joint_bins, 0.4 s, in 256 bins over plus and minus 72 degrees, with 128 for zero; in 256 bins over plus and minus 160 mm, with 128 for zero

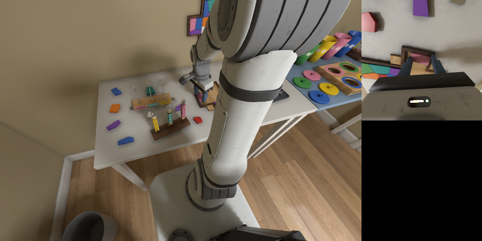R joints 14 6 126 -9 44 -114, 436 -117 27, 4 -12 -99, 96 28 0, 50. Torso joints 307. Camera -8 128 527, 54 -18 -82, -31 -95 0

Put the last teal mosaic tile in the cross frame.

128 128 128 128 128 128 151 128
